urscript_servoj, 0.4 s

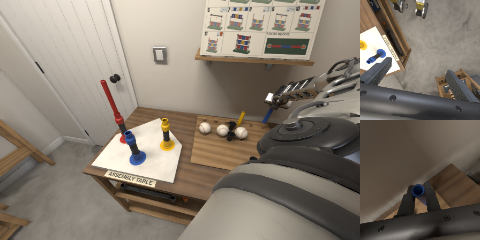R joints 44 102 -95 59 -113 20 79, 162 -881 191, 11 -73 -67, -99 -15 0, 20. L joints 160 40 -112 101 -35 107 -122, 292 177 571, 0 0 -100, 0 100 0, 110. Torso joints 484. Base. Head -43 40. Camera 102 -59 587, 56 -52 -64, -68 -73 0
servoj([0.7677, 1.7861, -1.6614, 1.0363, -1.9791, 0.3562, 1.3750]) # right
rq_move(208) # right
servoj([2.7861, 0.7063, -1.9563, 1.7553, -0.6142, 1.8694, -2.1243]) # left
rq_move(0) # left
set_torso([0.484])
set_base([0.000, 0.000, 0.0000])
set_head([-0.7510, 0.6993])

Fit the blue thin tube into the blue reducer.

servoj([0.8139, 1.9020, -1.5002, 1.4269, -2.2987, 0.6078, 1.5878]) # right
rq_move(252) # right
set_base([0.000, 0.000, 0.0005])
set_head([-0.7495, 0.6989])
